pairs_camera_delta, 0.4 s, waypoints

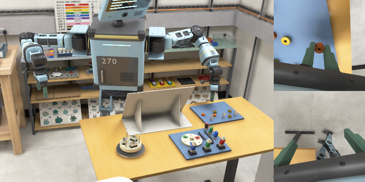R -567 5 1852, -4 89 45, -55 -39 74, 110. L 520 55 2142, -2 89 45, 16 -44 88, 21. Base. Camera 1074, 2 -89 -45

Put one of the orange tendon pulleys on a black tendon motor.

R: position x=+0 y=+0 z=-1 | L: position x=+7 y=-5 z=-145 rotation rx=+0.1 ry=+0.0 rz=+0.1 grip=-8 | base forward=+0 left=+0 turn_left=+0.0
